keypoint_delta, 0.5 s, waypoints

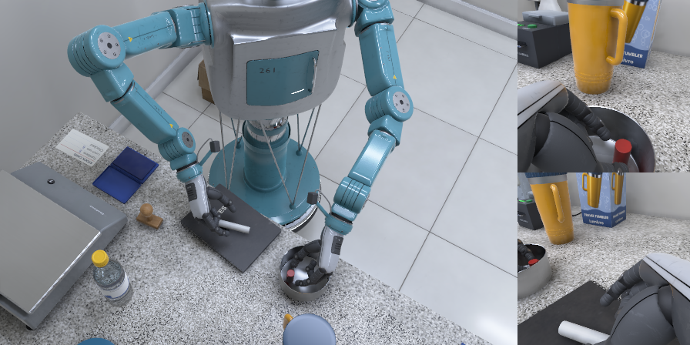R -58 1206 633, 69 71 -15, -22 1 -98, 33, tips 15 14 125, 15 81 125, 6 43 74. L 107 1217 503, -67 72 -15, -22 0 98, 18, tips 15 -24 124, 15 -70 125, 7 -43 74. Camera 1259, 1 84 54, 100 -1 0

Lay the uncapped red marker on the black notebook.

R474417535498501496500501505t500499500i500499500m500500499 L550417536497499515503499487t500510500i500490500m500500500
